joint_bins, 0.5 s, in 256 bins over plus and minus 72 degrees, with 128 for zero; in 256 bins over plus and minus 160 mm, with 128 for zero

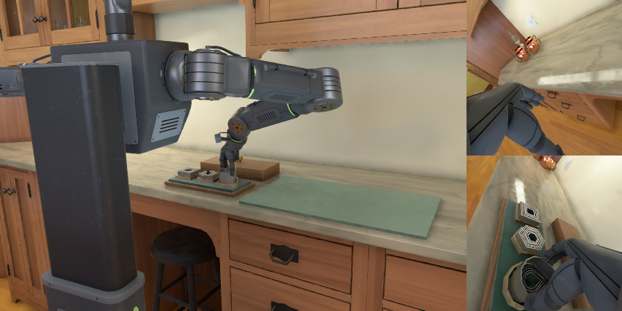R joints 81 44 -107 117 45 -42 45, 453 -60 72, 0 0 -100, 68 73 0, 54, tips 13 6 105, 20 72 105, 5 73 105, -8 35 48, -18 34 44. L joints 90 130 -93 132 58 -64 55, 269 541 200, 0 0 -100, -71 -70 0, 81, tips 13 10 103, 18 -89 104, 3 -90 105, -11 -90 102, -24 -88 86. Torso joints 843. Base. Camera -660 -617 403, 88 42 -22, 43 -90 -3

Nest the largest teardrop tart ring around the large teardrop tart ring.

126 128 128 127 126 129 128 125 128 128 128 128 128 128 128 128 128 128 128 128 128 128 128 128 128 128 128 128 128 128 255 128 128 128 128 128 128 128 128 128 128 128 128 128 128 128 128 128 128 128
